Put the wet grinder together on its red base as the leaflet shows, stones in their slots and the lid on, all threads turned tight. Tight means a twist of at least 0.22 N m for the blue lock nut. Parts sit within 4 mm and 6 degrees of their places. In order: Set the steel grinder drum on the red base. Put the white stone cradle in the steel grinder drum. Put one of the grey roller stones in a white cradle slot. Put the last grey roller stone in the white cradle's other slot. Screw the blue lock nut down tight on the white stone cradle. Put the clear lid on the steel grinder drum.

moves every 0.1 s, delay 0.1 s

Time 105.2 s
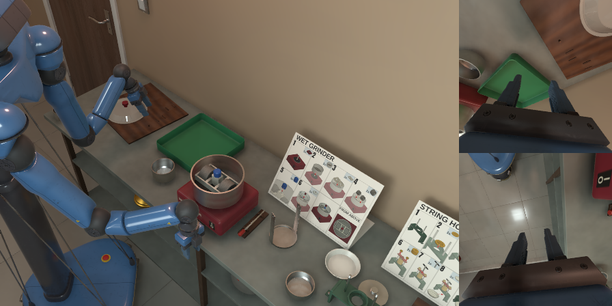C544 R471840479500600500570500572036e393802483 L406828668536593505508492599056e350813605

L467505541500496499500
L467506541499496499500
L468506540498497499500
L468505540498497499500
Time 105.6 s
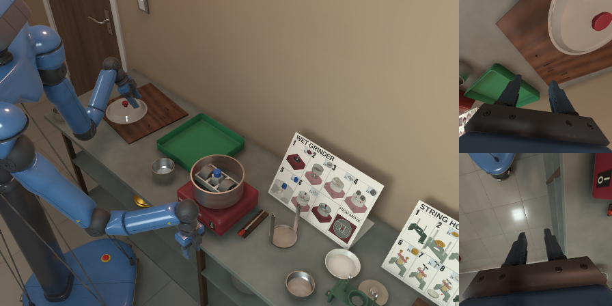C544 R471840479500600500570500572036e393802483 L391830686537593505502493600056e349811614

L468505540498497499500
L467505540497497499500
L469509538497497499500
L472516534498497499500
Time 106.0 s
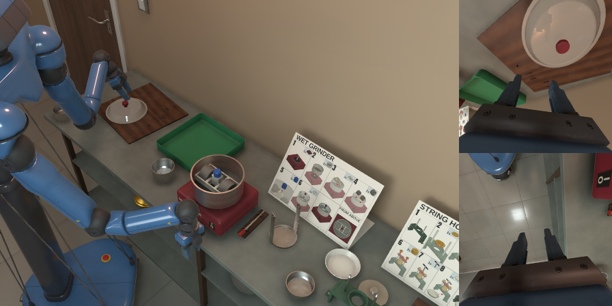C544 R471840479500600500570500572036e393802483 L377833704539592503498498600056e346807628

L480522525499497499500
L489526514
L496525505
L499518500
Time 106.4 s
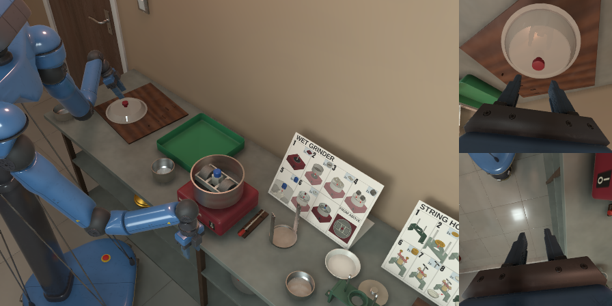C544 R471840479500600500570500572036e393802483 L368844716541591502495501600056e343803636

L500510499
L500504499500500500500
hold
hold
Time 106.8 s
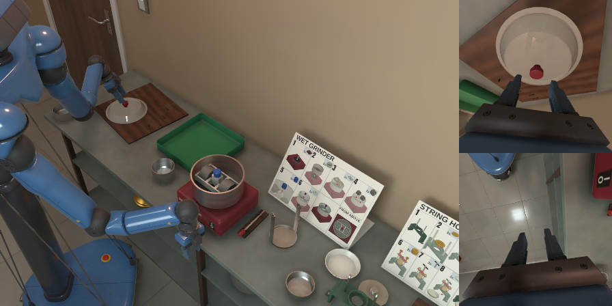C544 R471840479500600500570500572036e393802483 L368848716541591502495500600056e343804635

L501505500
L502512501
L501518501
L500520500
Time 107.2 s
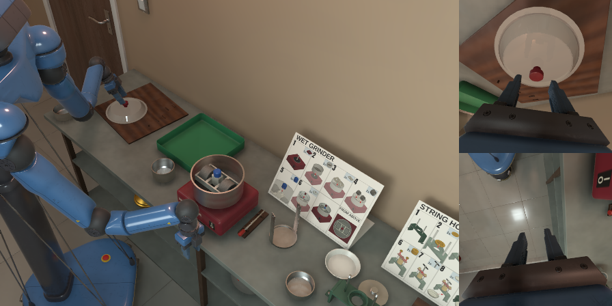C544 R471840479500600500570500572036e393802483 L368851716541591502495500600056e343804635

L500517499
L500511500500500500460
L500505500501500500460
L500502500501500500460
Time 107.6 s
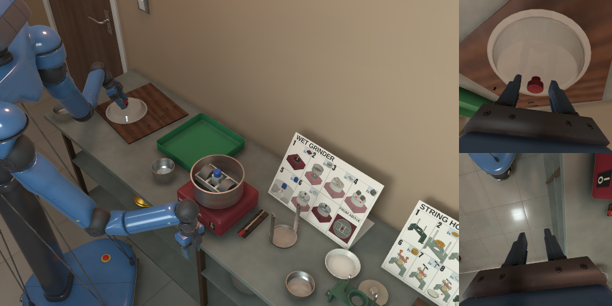C544 R471840479500600500570500572036e393802483 L368858716541591502495500600056e343804635

L500501500500500500500
hold
L500499500500500500460
L500499500500500500468
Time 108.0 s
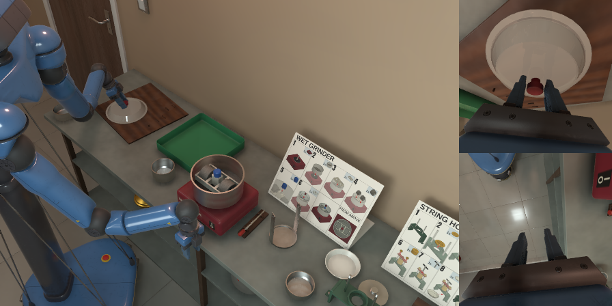C544 R471840479500600500570500572036e393802483 L368859716541591502495500600031e343804635

hold
hold
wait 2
L499490500
L500479500
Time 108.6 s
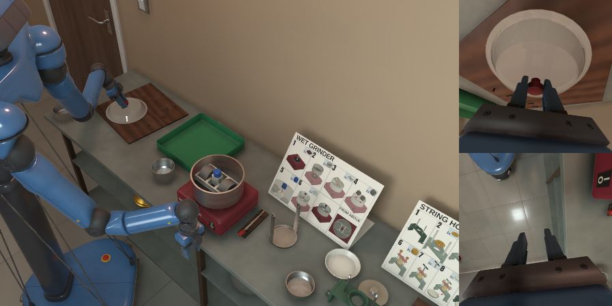C544 R471840479500600500570500572036e393802483 L368857716541591502495500600031e343804635

L502465497501500500500
L504454494
L509450489503499499500
L514451483504499498500
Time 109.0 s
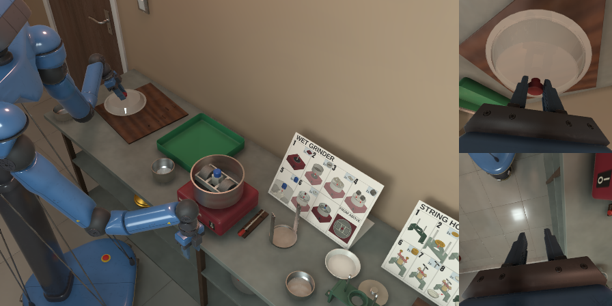C544 R471840479500600500570500572036e393802483 L370838713541591505494497600031e344805633

L521457476505499498500
L526463470506499497500
L530472464504500497500
L532479461502500497500
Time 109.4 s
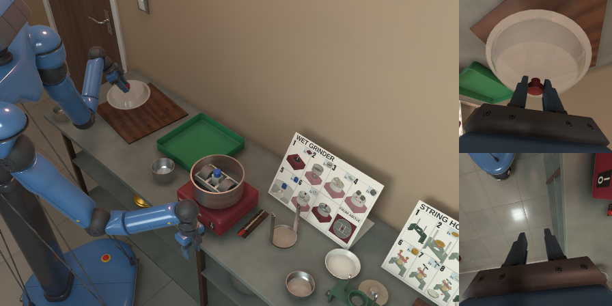C544 R471840479500600500570500572036e393802483 L381822700543589513492489599031e346809624

L533487459
L534491457499501498500
L534493457499501498500
L535494456499501498500
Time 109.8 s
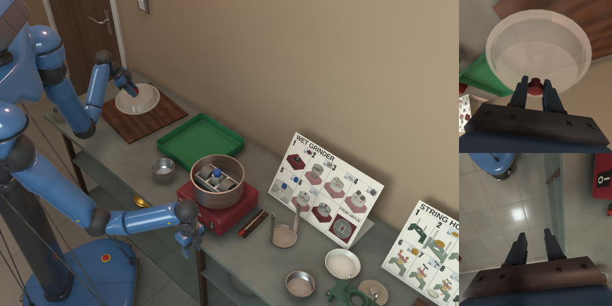C544 R471840479500600500570500572036e393802483 L394818684545588513492489599031e348811615

L535494456498501498500
L534493457498501498500
L534493457498501498500
L534494456497501499500
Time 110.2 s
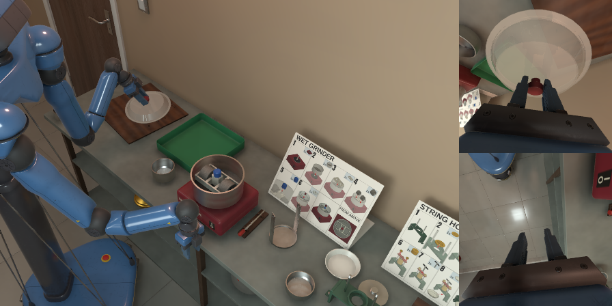C544 R471840479500600500570500572036e393802483 L411815663548587511493491599031e349813604

L534494456497501500500
L535493457497501499500
L535493457
L534493457498501500500
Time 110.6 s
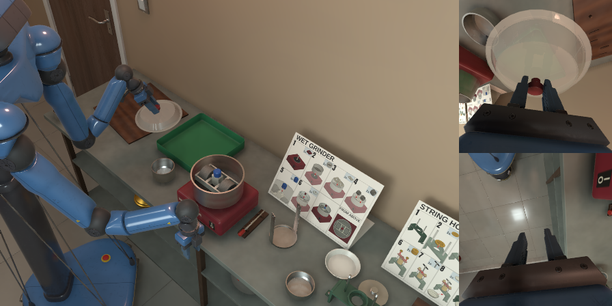C544 R471840479500600500570500572036e393802483 L424812646548587508493495600031e351813601

L534493456
L534494456497501501500
L534494457
L534493457
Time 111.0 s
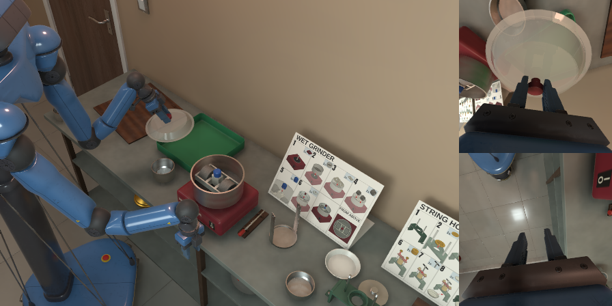C544 R471840479500600500570500572036e393802483 L441809624547588505494498600031e360812600

L534493457499500499500
L534493457498500499500
L534493457
L534493457499501500500
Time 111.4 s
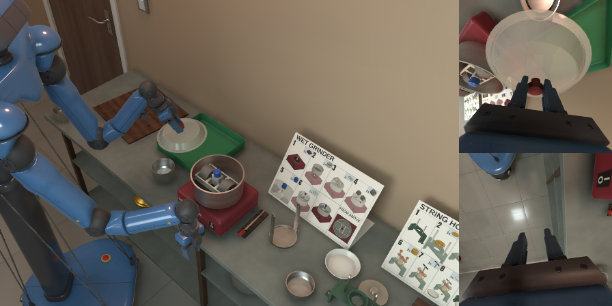C544 R471840479500600500570500572036e393802483 L456807605547588504494499600031e371809596

L534492457499501501500
L533492457499501502500
L533493457499500502500
L533493457499500503500
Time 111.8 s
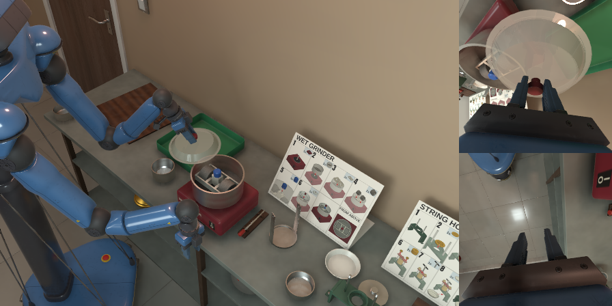C544 R471840479500600500570500572036e393802483 L470804588545589502495500600031e382805591

L532493458
L532493459500500502500
L531496460
L528500464
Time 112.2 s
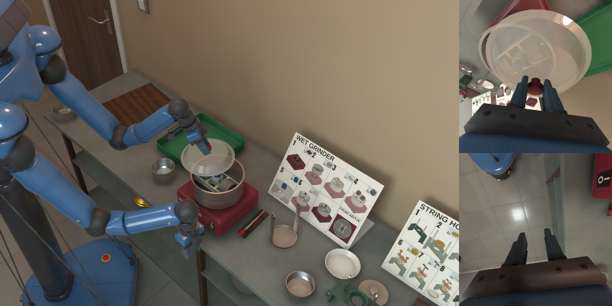C544 R471840479500600500570500572036e393802483 L486802567541591502494500600031e398794580

L520510475500501500500
L512517486
L505517495
L501513500
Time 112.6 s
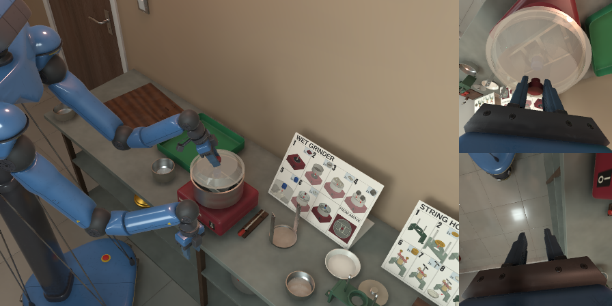C544 R471840479500600500570500572036e393802483 L492807559541591502495500600031e401791577

L499506501
hold
hold
L500500500
L499502500
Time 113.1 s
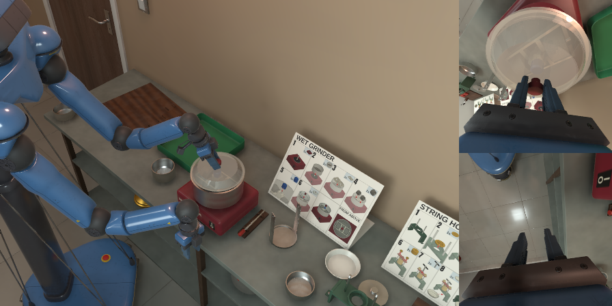C544 R471840479500600500570500572036e393802483 L492810559541591502495500600031e400792577

L499504501
L499504501
L499504501
L499505500
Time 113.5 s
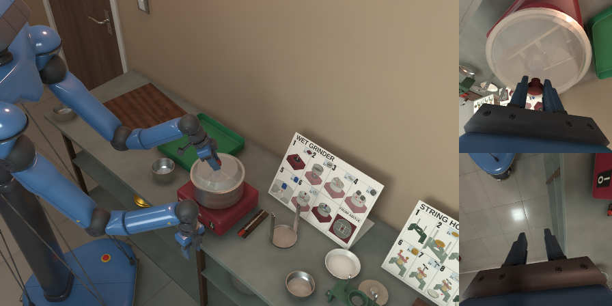C544 R471840479500600500570500572036e393802483 L492811559541591502495500600031e399792577

L499505500
hold
hold
L500501500500500500523
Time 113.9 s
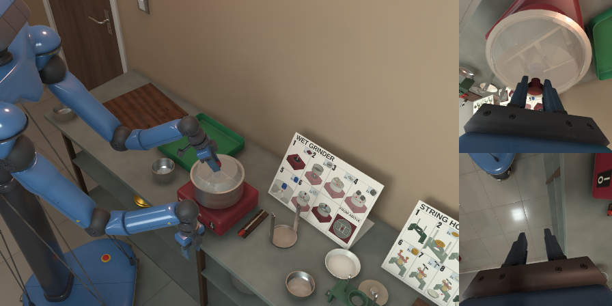C544 R471840479500600500570500572036e393802483 L492813559541591502495500600031e398793577

hold
hold
hold
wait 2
L499497500
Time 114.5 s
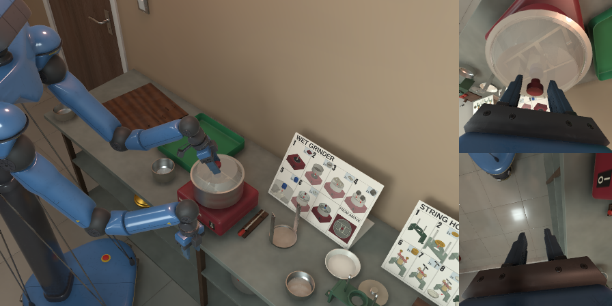C544 R471840479500600500570500572036e393802483 L492813559541591502495500600054e398793577

L499490500
L499482498
L497473491
L494470482500500500540
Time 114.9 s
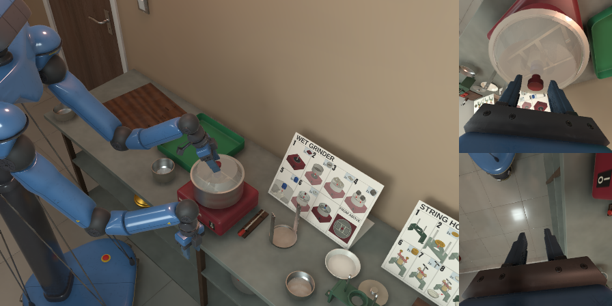C544 R471840479500600500570500572036e393802483 L491808558541591502495500600054e400791576

L490476469
L487486461
L488492461
L490496468
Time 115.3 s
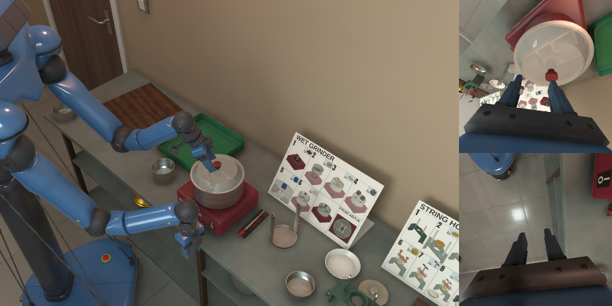C544 R471840479500600500570500572036e393802483 L487799544541591502495500600062e401788568

L492498478
L495498488
L498499495
hold
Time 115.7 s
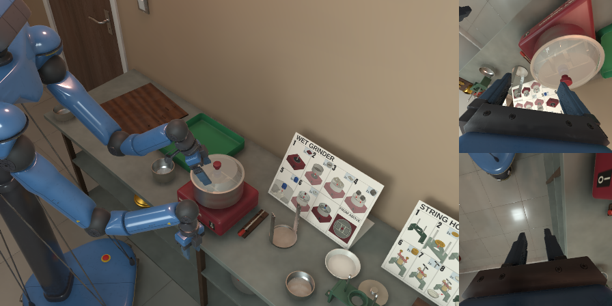C544 R471840479500600500570500572036e393802483 L484798536541591502495500600094e400787564

hold
hold
hold
hold
